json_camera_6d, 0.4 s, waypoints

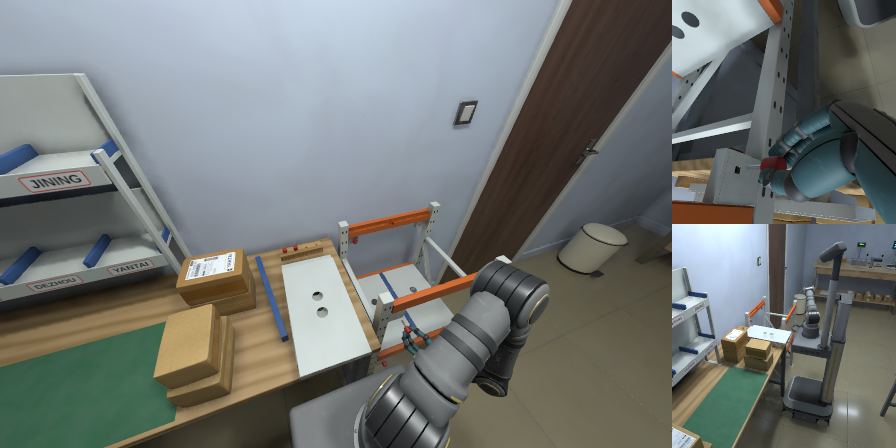R 227 333 692, -57 -62 54, -46 78 41, 11, tips 14 27 104, 18 51 105, 3 50 104. Base. Camera 711, 0 -78 -63
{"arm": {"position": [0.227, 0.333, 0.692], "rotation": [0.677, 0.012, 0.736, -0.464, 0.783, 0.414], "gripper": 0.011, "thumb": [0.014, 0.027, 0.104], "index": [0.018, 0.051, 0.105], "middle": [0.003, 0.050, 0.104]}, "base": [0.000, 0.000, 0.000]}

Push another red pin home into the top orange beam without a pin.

{"arm": {"position": [0.225, 0.330, 0.695], "rotation": [0.678, 0.020, 0.735, -0.465, 0.786, 0.407], "gripper": 0.000, "thumb": [0.014, 0.035, 0.102], "index": [0.017, 0.045, 0.104], "middle": [0.003, 0.048, 0.103]}, "base": [0.000, 0.000, 0.000]}
